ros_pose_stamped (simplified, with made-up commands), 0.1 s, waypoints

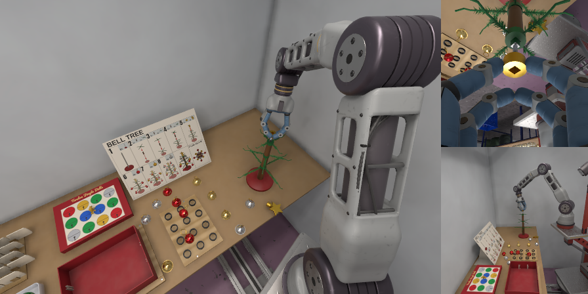R 583 -304 354, -17 33 -93, -87 -49 -1, 20, tips 18 -17 146, 18 18 147, -18 7 143, -18 -8 143. Base. Camera 360 223 939, 43 -46 -78, -73 -68 0
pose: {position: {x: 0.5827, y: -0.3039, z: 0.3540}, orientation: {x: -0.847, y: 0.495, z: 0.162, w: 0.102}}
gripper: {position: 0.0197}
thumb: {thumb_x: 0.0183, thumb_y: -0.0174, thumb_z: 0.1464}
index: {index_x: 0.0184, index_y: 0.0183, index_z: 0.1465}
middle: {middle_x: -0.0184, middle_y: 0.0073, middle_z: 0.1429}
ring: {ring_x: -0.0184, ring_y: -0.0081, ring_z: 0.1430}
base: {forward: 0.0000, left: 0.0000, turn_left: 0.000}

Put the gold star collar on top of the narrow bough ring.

pose: {position: {x: 0.5825, y: -0.3037, z: 0.3521}, orientation: {x: -0.851, y: 0.489, z: 0.165, w: 0.100}}
gripper: {position: 0.0051}
thumb: {thumb_x: 0.0183, thumb_y: -0.0085, thumb_z: 0.1434}
index: {index_x: 0.0184, index_y: 0.0054, index_z: 0.1423}
middle: {middle_x: -0.0184, middle_y: 0.0070, middle_z: 0.1428}
ring: {ring_x: -0.0184, ring_y: -0.0087, ring_z: 0.1424}
base: {forward: -0.0007, left: 0.0001, turn_left: 0.000}
